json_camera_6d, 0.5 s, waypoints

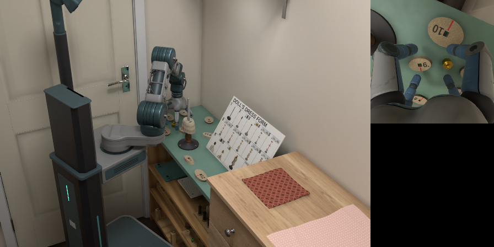R -43 -7 2491, -1 86 50, 1 -50 86, 89, tips 0 -54 157, 54 0 157, 0 54 157, -54 0 157. Base. Camera 1300, 0 -86 -50
{"arm": {"position": [-0.043, -0.007, 2.491], "rotation": [-1.000, -0.011, 0.007, 0.011, -0.504, 0.863], "gripper": 0.089, "thumb": [0.000, -0.054, 0.157], "index": [0.054, 0.000, 0.157], "middle": [0.000, 0.054, 0.157], "ring": [-0.054, 0.000, 0.157]}, "base": [0.000, 0.000, 0.000]}

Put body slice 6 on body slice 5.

{"arm": {"position": [-0.030, 0.010, 2.517], "rotation": [-1.000, -0.011, 0.007, 0.011, -0.505, 0.863], "gripper": 0.081, "thumb": [0.000, -0.050, 0.158], "index": [0.051, 0.000, 0.158], "middle": [0.000, 0.051, 0.157], "ring": [-0.051, 0.000, 0.158]}, "base": [0.000, 0.000, 0.000]}
